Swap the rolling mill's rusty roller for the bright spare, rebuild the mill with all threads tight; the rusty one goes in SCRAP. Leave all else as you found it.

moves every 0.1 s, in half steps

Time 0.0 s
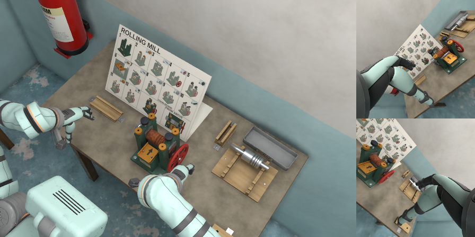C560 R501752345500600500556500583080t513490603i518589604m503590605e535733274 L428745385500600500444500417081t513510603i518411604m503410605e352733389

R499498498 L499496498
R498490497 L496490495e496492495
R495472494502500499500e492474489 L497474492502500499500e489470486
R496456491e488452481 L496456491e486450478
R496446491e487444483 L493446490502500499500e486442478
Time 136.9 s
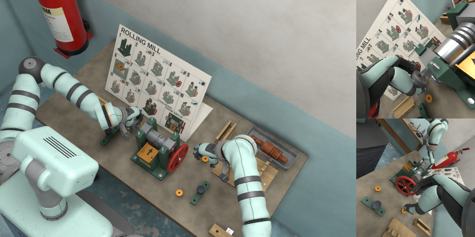C560 R522781376500600500419499558036t513515604i518564605m504563605e547748293 L460800420499600500442500419033t513484604i518438605m503437605e382744438

L507496493
L507498493
L506496491
L506496491
L507496493
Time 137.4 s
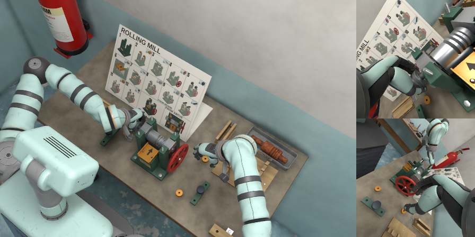C560 R522781376499600500419499558036t513515604i518564605m504563605e547748293 L463801419498600501442499419033t513483604i518438605m503437606e386744438

L509496491
L507496490
L506496491t504468488i499522493
L507496493
L507496493
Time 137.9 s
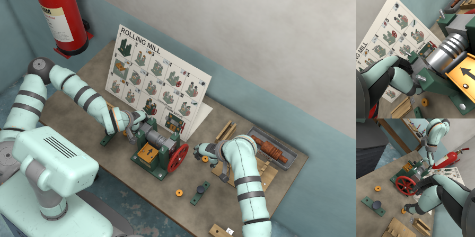C560 R522781376499600500419499558036t513515604i518564605m504563605e547748293 L465801417498600501442500419033t513483604i518438605m503437606e389744437

L507496493
L505496494
hold
hold
hold
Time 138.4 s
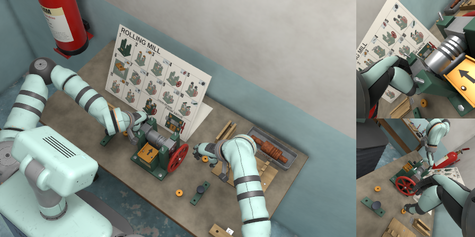C560 R522781376500600500419500558036t513515604i518564605m504563605e547748293 L466801416498600501442500418033t513483604i518438605m503437605e391744437

L500496497
hold
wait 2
R499492498m500501500 L502496496500500500500t501476493i499516496m501509497
R499486498 L501496494500498500500t500493499i500505499m500503499
R500480497 Lt500501500i500499500m500499500
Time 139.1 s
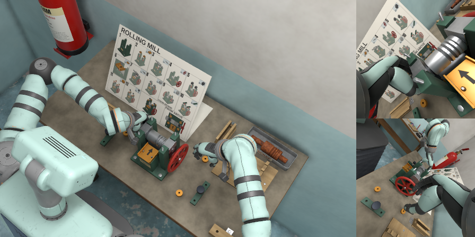C560 R522780376500600500419499558036t513515604i518564605m504564605e547747293 L466801416499600501443500418034t513484604i517438605m503437605e391744437

R500476497 L502496496501502502500t501501500i501499500m500499500
R498476497 Lt501501500i501498500m500498500
R498480494 L500492497500500500500t501501500i501498500m500498500
R499488491 L500478497t501506500i501494500m500494500
R498494487 L500458497500502500500i501494500m500496500
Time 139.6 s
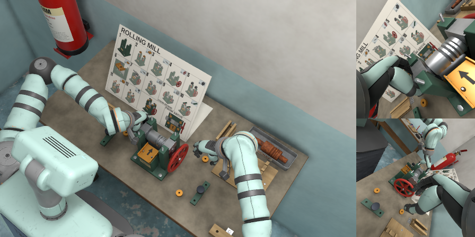C560 R522775375500600500419500558036t513515604i518564605m504564605e547745293 L466799416499600500443499418041t513488604i517434605m503433606e391742437

R495500484 L499436496502504499500t500503500i501494500m500498500
R491506481 L496422498500504497500t499500500m500501500
R492514479 L490432500499510498500
R492520479 L484456502500520500500i500501500
R491524481 L475486506500532500500t500499500i500503500
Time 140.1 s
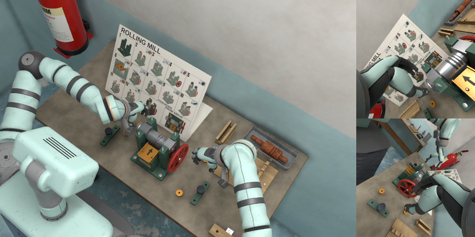C560 R521778370500600501419499558036t513515604i518564605m504564605e547746287 L465783416500600501436500424048t513490604i518428605m503432606e385734436

R493530483 L466512507500540500500
R494536485 L460526507500548500500
R495540486500502500500 L459532508500554500500
R495544489 L457534509500554500500
R497544492 L456534507500554500500
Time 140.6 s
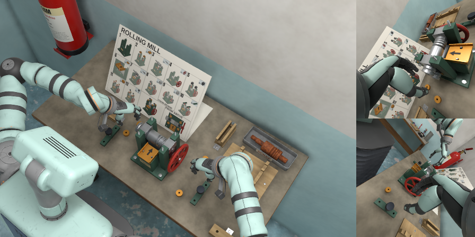C560 R520790367499600501419499559036t513515604i518564605m504564605e546749282 L455790418500600501408500460046t513490604i518431605m503432606e364746437

R498546494 L458536506500556500500
R496546495 L459536508500556500500
R498542497 L457534509500556500500
R498538497 L459534508500556500500
R498534497 L459534508500556500500
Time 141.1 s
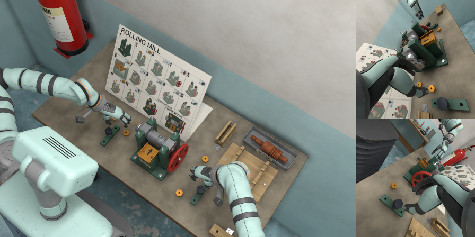C560 R519802366499600500419499559036t513515604i518564605m504564605e547754282 L444801421501600500401501512046t513490604i518431605m503432606e348752433

R499530498 L459534508501556502500
R499524498 L460532507501552502500
R499518498 L465528506500546500500
R499514498 L475520503500536500500
R499508498e500500507 L483514500501524502500
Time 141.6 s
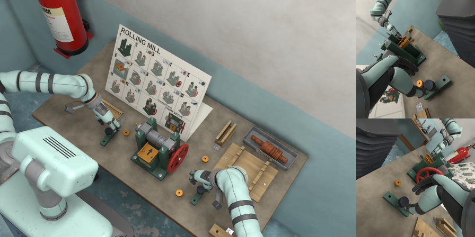C560 R519810366499600500419499559036t513515604i518564605m504564605e547758282 L434809423501600499416501554046t513490604i518431605m503432606e344757431

R499502498 L490506500501512502500
hold
hold
hold
R500518497 L499516498500496500500
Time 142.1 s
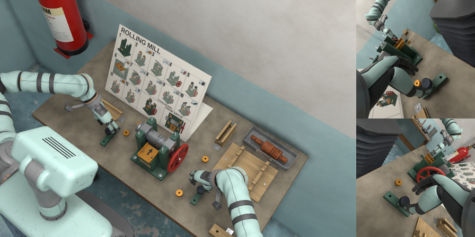C560 R519811366500600501419499559036t513515604i518564605m504564605e547757282 L433811423500600500419500558046t513490604i518431605m503432606e344757431

R499538496 L497538500500492500500
R498550497 L497552500
R499556498 L496556498
R499552498 L498550497
R499540498 L499540498
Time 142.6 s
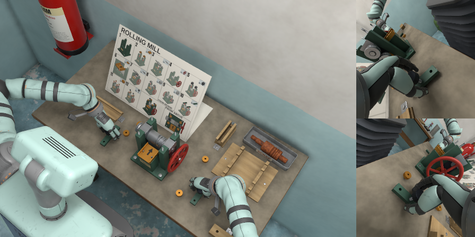C560 R519825365499600500419499559036t513515604i518564605m504564605e546765283 L433826423500600500417500556046t513490604i518431605m503432606e344765431

R498520497 L499522498
hold
R499498498
hold
Rt500503500i500498500m500498500 Lt500497500i500503500m500503500
Rt500505500i500495500m500495500 Lt500495500i500505500m500505500
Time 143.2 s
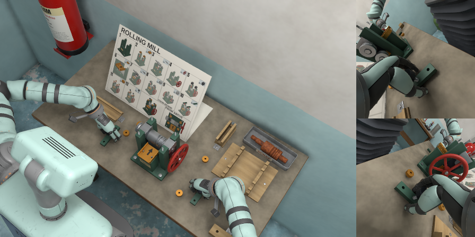C560 R519827365499600500419499559035t513515604i518563605m504564605e546766283 L433828423500600500417500556045t513489604i518432605m503432606e344766431

Rt500505500 Li500505500m500506500
Rt500505500i500496500m500495500 Lt500496500i500505500m500506500
Rt500504500i500496500m500495500 Lt500496500i500505500m500506500
Rt500504500i500496500m500495500 Lt500496500i500505500m500506500
Rt500504500i500496500m500495500 Lt500496500i500505500m500506500
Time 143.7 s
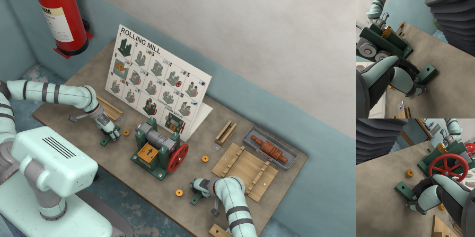C560 R519827365499600500419499559022t513522605i518557605m504556605e546766283 L433828423500600500417500556030t513483605i518440605m503442606e344766431

Rt500504500i500496500m499500500 Lt500496500i500505500m500506500
Rt500501500i500499500m500499500 Lt500496500i500505500m500506500
Rt500506498i500496499m500497499 Lt500495500i500505500m500501500
Rt501512496i500493498m500495498 Lt500495500i500506500m500500499
Rt501516495i499490497m500494498 Lt499500500i500506500
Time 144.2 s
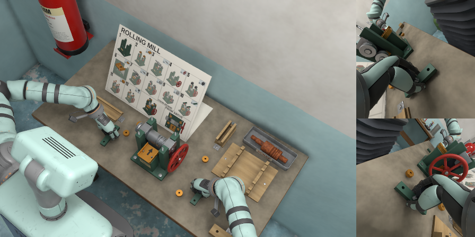C560 R519827365499600500419499559018t513524604i518555605m504555605e546766283 L433827423500600500417500556020t513478605i518446606m503446606e344766431

Lt500496499i499503499m500504499
Ri499490497m500493498 Lt500490497i499506497m500506498
Lt502483495i499509496m500507498
Lt502483495i500510497
R499494498i500490497 L499494498t502483495i500510497m501507498
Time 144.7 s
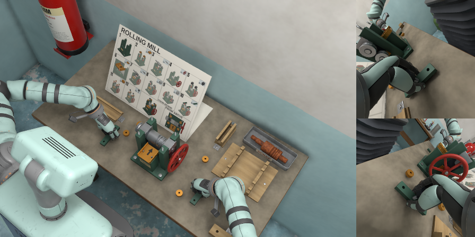C560 R519827365499600500419499559017t513525604i517555605m503555605e546766283 L433828423500600500417500556017t513477604i518448605m503447605e344766431

R499478498 L499478498
R497456500 L499458498
R494432502 L505434496
R489412508 L513414493
R481404521 L525408490
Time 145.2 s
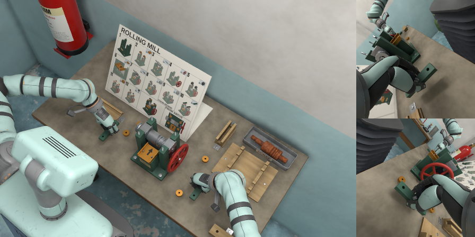C560 R518814366500600501419499559017t513525604i518554605m503555605e547760283 L434814422500600500417500556017t513477604i518448605m504448606e344760431

R470408534 L539408489
R459418545 L554416486500502500500
R451426555 L566424482
R446436562e499482580 L574432479499502498500
R444440563500500500500 L577438476
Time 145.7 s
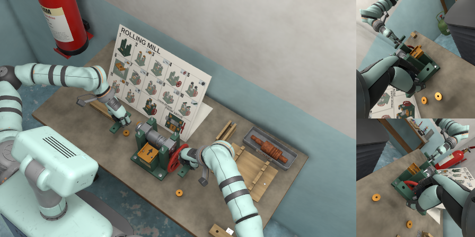C560 R507793380500600500419500559017t513525604i518554605m503554605e547753299 L450793418500600500418500557017t513477604i518448605m504448606e360754437

R441442562 L577442474502502499500
R443446561 L574446476502502499500
R450454551 L564454479
R461466538 L547466483500502497500
R475488523 L529490489
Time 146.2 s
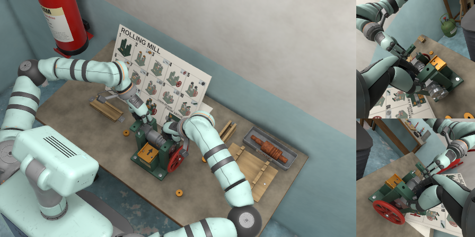C560 R493781396500600499419500559017t513525604i518554605m503555605e543748319 L469781413500600500419500559017t513477604i518448605m504448606e380749438

R487506512 L515508494
R495508504
hold
hold
L498496497
